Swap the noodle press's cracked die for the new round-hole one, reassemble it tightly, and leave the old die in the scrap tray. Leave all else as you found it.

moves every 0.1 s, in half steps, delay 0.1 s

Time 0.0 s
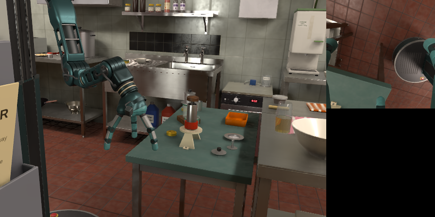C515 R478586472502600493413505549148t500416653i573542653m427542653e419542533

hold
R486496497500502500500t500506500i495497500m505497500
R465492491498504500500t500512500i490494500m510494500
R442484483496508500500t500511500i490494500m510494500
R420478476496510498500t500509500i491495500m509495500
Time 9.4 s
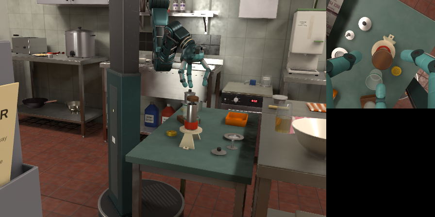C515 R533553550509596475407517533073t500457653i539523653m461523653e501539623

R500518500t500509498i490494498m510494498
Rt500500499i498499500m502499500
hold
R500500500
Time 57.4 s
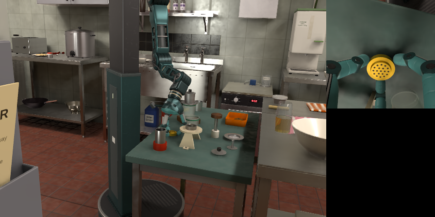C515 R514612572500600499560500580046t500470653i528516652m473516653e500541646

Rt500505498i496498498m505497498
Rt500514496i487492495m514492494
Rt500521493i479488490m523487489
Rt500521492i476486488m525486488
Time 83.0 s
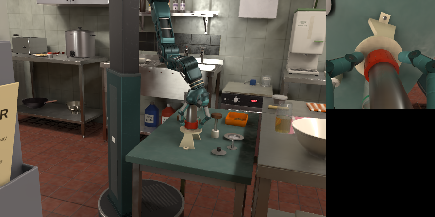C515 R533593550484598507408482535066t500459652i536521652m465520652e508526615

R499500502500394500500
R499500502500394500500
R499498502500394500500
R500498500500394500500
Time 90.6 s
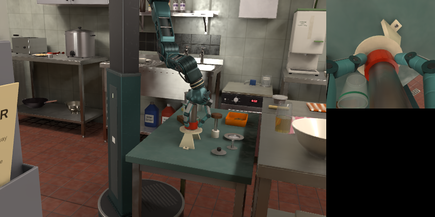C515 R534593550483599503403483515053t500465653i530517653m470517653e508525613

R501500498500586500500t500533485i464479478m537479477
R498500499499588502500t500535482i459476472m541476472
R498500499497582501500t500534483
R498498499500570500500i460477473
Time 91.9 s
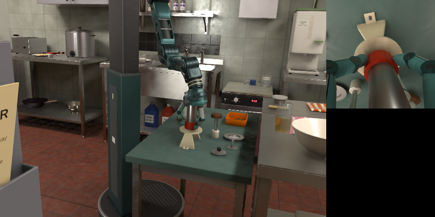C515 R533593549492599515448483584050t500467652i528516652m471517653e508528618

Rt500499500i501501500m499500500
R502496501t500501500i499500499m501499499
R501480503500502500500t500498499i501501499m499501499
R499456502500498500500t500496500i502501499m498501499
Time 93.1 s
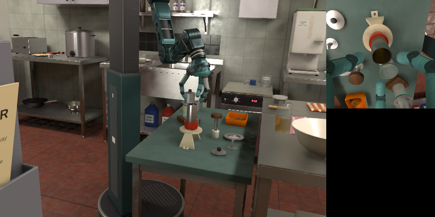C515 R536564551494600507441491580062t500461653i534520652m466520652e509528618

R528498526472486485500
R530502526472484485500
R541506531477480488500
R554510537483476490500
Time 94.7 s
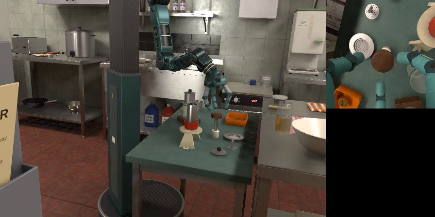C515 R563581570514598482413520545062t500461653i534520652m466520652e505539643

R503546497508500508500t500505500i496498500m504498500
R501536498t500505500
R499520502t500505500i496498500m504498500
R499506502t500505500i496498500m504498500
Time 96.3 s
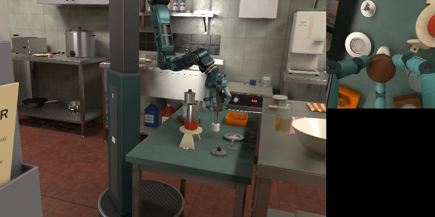C515 R562578569510598485413516547042t500472652i526515652m473515652e507539641

R471404481502508501500
R465406476502510501500
R459408473500512500500
R454410471500514500500
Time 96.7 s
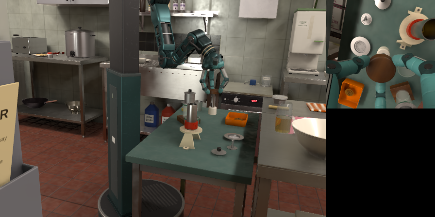C515 R556558565509598485416516552042t500472652i526515652m473515652e508536635

R449414467500516500500
R446418463500516500500
R444424462502516501500
R445438465502516501500
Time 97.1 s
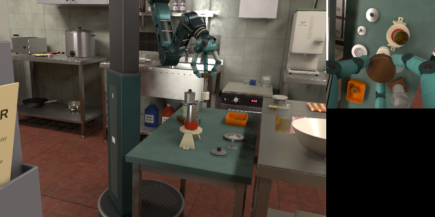C515 R543538556508598484424516563042t500472652i526515652m473515652e509530621

R447458466499516502500
R457494473499512502500
R469526480500508500500
R484544491500504500500
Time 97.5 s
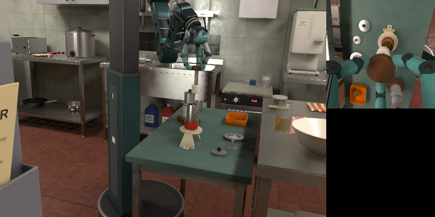C515 R534536550506598484430516569042t500472652i526515652m473515652e506528617

R495544498
R499526502
hold
R500500500
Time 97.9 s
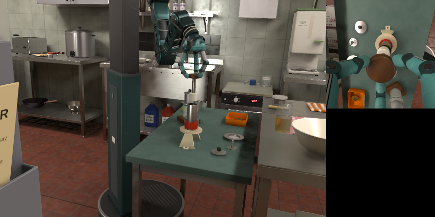C515 R533542550506598484430516570042t500472652i526515652m473515652e504530621

hold
R500502500
R498512499502502501500
R498524499
R498530499504500502500
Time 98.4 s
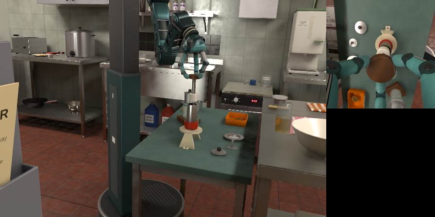C515 R533543550505599484430515570042t500472652i526515652m473515652e504531621

R500534500
R501548498
R500562500
R499566502
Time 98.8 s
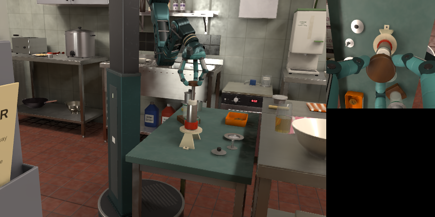C515 R533551549505599486430513570042t500472652i526515652m473515652e504532624

R499558502
R500544500
R500528500
R500512500
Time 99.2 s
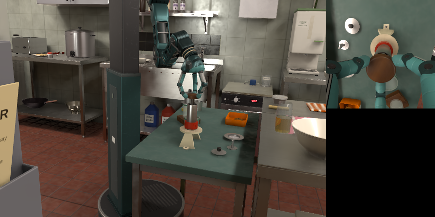C515 R533564550505599486430513570042t500472652i526515652m473515652e502535629

hold
hold
R500500500500498500500t500514495i482490492m518490492
Rt500505499i494497498m506496498
R500500500500498500500t500499500i501500500m499500500
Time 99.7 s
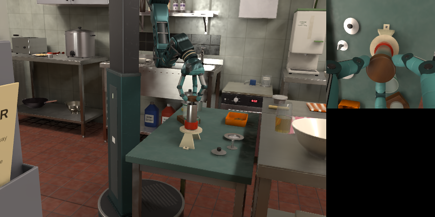C515 R533566550505599486430514570043t500472652i526515652m473515652e502535629

R500496500t500499500
R500484500t500498500i501501500m499501500
R500466500i502501500m498501500
R498444504496500498500t500494500i505503500m495503500
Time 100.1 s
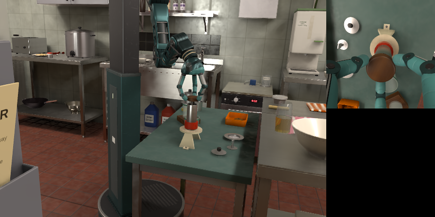C515 R533563550505599486429514569047t500469652i527516652m472516652e502535628

R495430511491502496500t500488500i510506500m490506500
R489432530485502495500t500488500m492505500
R483446547481502494500i507504500
R483464549485502494500
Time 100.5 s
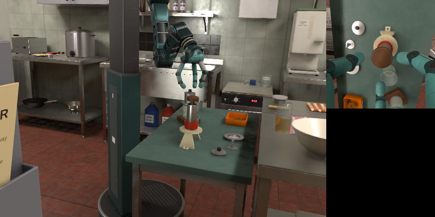C515 R532550553508597477430522568068t500458653i536521652m463521652e501537632

R486482542491502496500
R491494525
hold
R501502498500500500500
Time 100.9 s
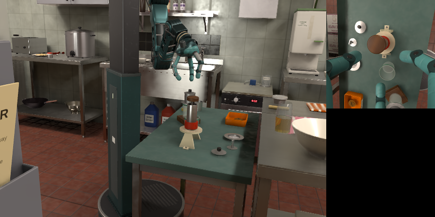C515 R529546561510595471432528568071t500456652i538522652m462522652e499539638

hold
hold
hold
hold
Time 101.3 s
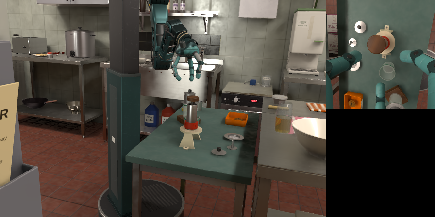C515 R529546560510595471432528568071t500456652i538522652m462522652e499539638

hold
hold
hold
hold
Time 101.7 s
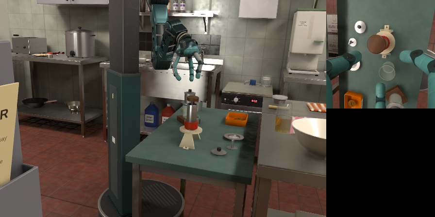C515 R529546560510595471432528568071t500456652i538522652m462522652e499539638

hold
hold
hold
hold
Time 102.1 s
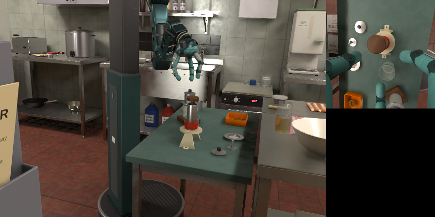C515 R529546560510595471432528568071t500456652i538522652m462522652e499539638

hold
hold
hold
hold
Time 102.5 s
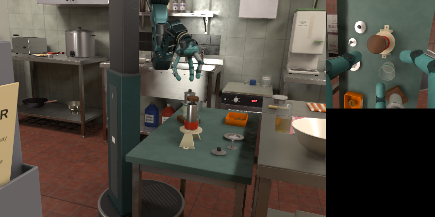C515 R529546560510595471432528568071t500456652i538522652m462522652e499539638

done
